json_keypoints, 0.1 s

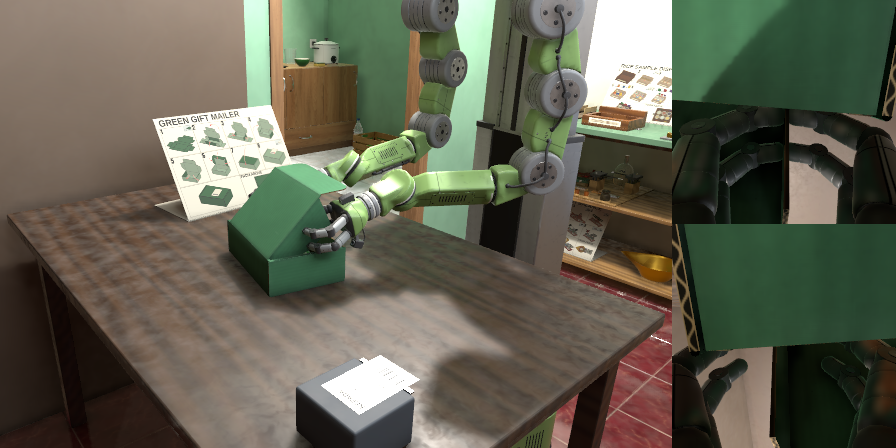R 577 -143 108, 96 -3 -28, 5 100 6, 72, tips 18 -44 146, 18 45 147, -18 45 146, -18 -45 147. L 574 97 110, 96 5 -28, -7 100 -6, 0, tips 19 8 130, 18 -6 130, -18 -6 131, -18 8 131. Base. Camera 1003 1071 544, -43 -83 -35, -89 45 2
{"right": {"points": [461.7, -139.6, 140.8, 574.9, -188.9, 104.8, 579.2, -96.8, 110.6], "thumb": [18.3, -43.9, 146.4], "index": [18.4, 44.6, 146.8], "middle": [-18.4, 44.8, 146.4], "ring": [-18.4, -44.6, 146.7]}, "left": {"points": [458.9, 90.5, 144.0, 573.2, 106.6, 109.6, 574.6, 86.6, 110.8], "thumb": [19.0, 8.1, 130.2], "index": [18.4, -5.8, 129.9], "middle": [-18.4, -6.1, 130.6], "ring": [-18.4, 7.9, 131.1]}, "base": [0.0, 0.0, 0.000]}

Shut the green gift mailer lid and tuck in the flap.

{"right": {"points": [460.0, -140.8, 142.1, 573.2, -190.0, 106.2, 577.4, -98.2, 111.9], "thumb": [18.3, -44.1, 146.3], "index": [18.4, 44.4, 146.9], "middle": [-18.4, 44.7, 146.5], "ring": [-18.4, -44.8, 146.1]}, "left": {"points": [458.8, 90.7, 143.3, 573.1, 107.0, 109.0, 574.6, 86.9, 110.3], "thumb": [18.5, -3.7, 121.9], "index": [17.4, 13.2, 114.9], "middle": [-19.4, 14.6, 113.8], "ring": [-19.4, -13.5, 114.2]}, "base": [-0.1, 0.0, 0.000]}
